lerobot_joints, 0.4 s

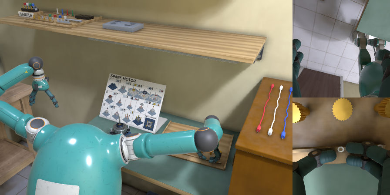R joints 95 130 -88 111 -73 70 -80, 318 -566 865, 0 -1 -100, -18 -98 2, 13, tips 0 -16 129, 12 15 131, -12 15 131. L joints 127 109 -57 122 -52 115 -38, 320 341 1095, 0 0 -100, 0 -100 0, 126, tips 0 75 145, 12 -74 147, -12 -74 147. Torso joints 379. Camera -834 -500 1815, 86 20 -46, 22 -98 0
{"right_j1.pos": 94.7, "right_j2.pos": 130.3, "right_j3.pos": -88.4, "right_j4.pos": 110.9, "right_j5.pos": -73.1, "right_j6.pos": 70.0, "right_j7.pos": -79.5, "right_grip.pos": 11, "right_thumb_x.pos": 0.0, "right_thumb_y.pos": -15.9, "right_thumb_z.pos": 129.4, "right_index_x.pos": 11.5, "right_index_y.pos": 14.7, "right_index_z.pos": 130.5, "right_middle_x.pos": -11.5, "right_middle_y.pos": 14.6, "right_middle_z.pos": 130.7, "left_j1.pos": 126.8, "left_j2.pos": 109.1, "left_j3.pos": -56.9, "left_j4.pos": 121.9, "left_j5.pos": -51.6, "left_j6.pos": 114.7, "left_j7.pos": -37.5, "left_grip.pos": 100, "left_thumb_x.pos": 0.0, "left_thumb_y.pos": 75.1, "left_thumb_z.pos": 145.4, "left_index_x.pos": 11.5, "left_index_y.pos": -74.0, "left_index_z.pos": 146.6, "left_middle_x.pos": -11.5, "left_middle_y.pos": -74.0, "left_middle_z.pos": 146.6, "t1.pos": 379.2}

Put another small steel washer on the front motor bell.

{"right_j1.pos": 94.7, "right_j2.pos": 130.2, "right_j3.pos": -88.4, "right_j4.pos": 110.9, "right_j5.pos": -73.1, "right_j6.pos": 70.0, "right_j7.pos": -79.5, "right_grip.pos": 1, "right_thumb_x.pos": 0.0, "right_thumb_y.pos": -9.2, "right_thumb_z.pos": 129.4, "right_index_x.pos": 11.5, "right_index_y.pos": 7.7, "right_index_z.pos": 130.6, "right_middle_x.pos": -11.5, "right_middle_y.pos": 7.6, "right_middle_z.pos": 130.7, "left_j1.pos": 126.9, "left_j2.pos": 109.1, "left_j3.pos": -56.9, "left_j4.pos": 121.9, "left_j5.pos": -51.5, "left_j6.pos": 114.7, "left_j7.pos": -37.5, "left_grip.pos": 100, "left_thumb_x.pos": 0.0, "left_thumb_y.pos": 75.1, "left_thumb_z.pos": 145.4, "left_index_x.pos": 11.5, "left_index_y.pos": -74.0, "left_index_z.pos": 146.6, "left_middle_x.pos": -11.5, "left_middle_y.pos": -74.0, "left_middle_z.pos": 146.6, "t1.pos": 379.2}
